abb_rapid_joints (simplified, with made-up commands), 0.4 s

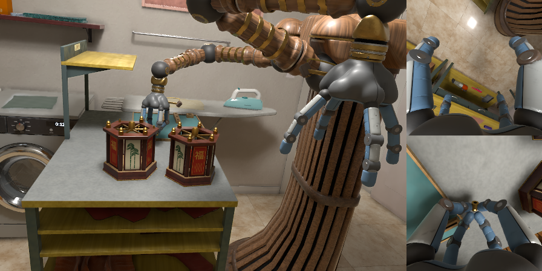R joints 46 87 -100 107 87 -70 32, 664 -137 69, 4 19 -98, 87 48 13, 11, tips 0 -20 177, 21 2 178, 1 11 172, -12 -1 173. L joints 10 110 76 126 -114 -89 -49, 202 656 340, 0 0 -100, 0 -100 0, 195, tips 0 110 179, 110 0 179, 0 -110 179, -110 0 179. Torso joints 331. Base. Camera 512 1218 544, -6 -94 -33, -99 2 10
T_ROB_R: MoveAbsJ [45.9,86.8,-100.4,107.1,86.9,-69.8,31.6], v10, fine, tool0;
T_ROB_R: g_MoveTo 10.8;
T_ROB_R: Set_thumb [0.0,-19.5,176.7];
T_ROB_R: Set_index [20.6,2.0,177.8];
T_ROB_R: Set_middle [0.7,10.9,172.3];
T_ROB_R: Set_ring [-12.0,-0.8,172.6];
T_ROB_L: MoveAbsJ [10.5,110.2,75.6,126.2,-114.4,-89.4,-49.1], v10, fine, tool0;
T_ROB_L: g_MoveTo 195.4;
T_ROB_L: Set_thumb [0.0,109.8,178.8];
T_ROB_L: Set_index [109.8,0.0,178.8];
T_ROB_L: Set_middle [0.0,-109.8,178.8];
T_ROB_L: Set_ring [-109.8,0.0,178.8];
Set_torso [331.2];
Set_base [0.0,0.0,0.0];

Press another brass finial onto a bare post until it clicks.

T_ROB_R: MoveAbsJ [52.0,84.6,-99.9,109.3,87.8,-65.3,11.0], v80, fine, tool0;
T_ROB_R: g_MoveTo 0.0;
T_ROB_R: Set_thumb [0.0,-13.1,173.4];
T_ROB_R: Set_index [10.3,-6.6,172.4];
T_ROB_R: Set_middle [0.0,9.2,171.8];
T_ROB_R: Set_ring [-10.9,0.2,172.2];
T_ROB_L: MoveAbsJ [10.4,110.3,75.4,126.1,-114.6,-89.6,-49.0], v10, fine, tool0;
Set_torso [329.1];
Set_base [-0.1,0.0,0.0];
